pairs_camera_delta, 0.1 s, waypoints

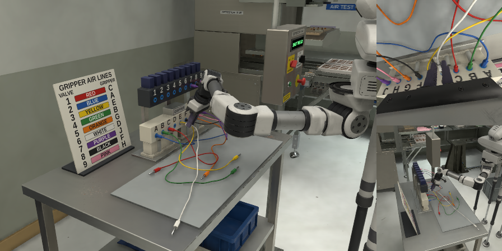R 10 -9 1503, -35 76 54, -54 31 -78, 13. Base. Camera 652, 0 -93 -35

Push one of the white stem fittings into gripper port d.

position x=-16 y=+14 z=+14 rotation rx=+0.2 ry=-0.1 rz=+0.2 grip=-13 | base forward=+0 left=-1 turn_left=+0.0
